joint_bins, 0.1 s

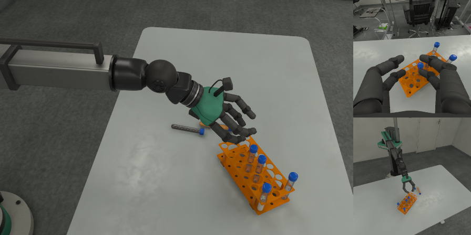R joints -46 207 204 0 -34 93, 811 789 160, 58 60 -55, 70 -71 -3, 31, tips 18 -24 146, 18 24 147, -18 23 146, -18 -23 146. Torso joints 786. Camera 1133 323 745, -55 43 -72, 61 79 0

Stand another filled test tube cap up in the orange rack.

124 132 132 127 109 132 62 128 128 128 128 128 128 128 128 128 128 128 128 128
